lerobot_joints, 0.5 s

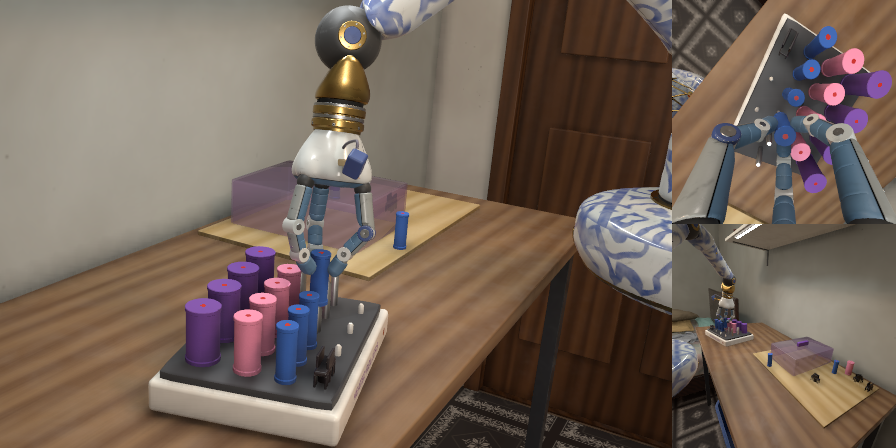R joints -47 47 -2 78 18 48 22, 429 464 134, -6 24 -97, 97 23 0, 17, tips 0 -17 146, 15 8 146, -14 8 146. Torso joints 544. Base. Camera 36 1164 445, 45 -84 -31, -87 -49 6
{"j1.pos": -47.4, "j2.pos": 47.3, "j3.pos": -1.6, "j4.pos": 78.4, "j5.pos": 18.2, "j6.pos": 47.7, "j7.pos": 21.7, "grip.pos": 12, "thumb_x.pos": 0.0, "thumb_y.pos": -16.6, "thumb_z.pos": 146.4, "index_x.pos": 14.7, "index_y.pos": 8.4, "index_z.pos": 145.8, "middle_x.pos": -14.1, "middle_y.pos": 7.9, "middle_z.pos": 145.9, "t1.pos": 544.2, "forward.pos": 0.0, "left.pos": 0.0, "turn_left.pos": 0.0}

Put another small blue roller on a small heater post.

{"j1.pos": -46.9, "j2.pos": 50.8, "j3.pos": -0.8, "j4.pos": 78.9, "j5.pos": 18.7, "j6.pos": 43.7, "j7.pos": 20.4, "grip.pos": 2, "thumb_x.pos": 0.0, "thumb_y.pos": -5.3, "thumb_z.pos": 141.2, "index_x.pos": 4.0, "index_y.pos": 0.3, "index_z.pos": 139.8, "middle_x.pos": -3.8, "middle_y.pos": -0.6, "middle_z.pos": 139.9, "t1.pos": 544.2, "forward.pos": 0.2, "left.pos": 0.1, "turn_left.pos": 0.0}
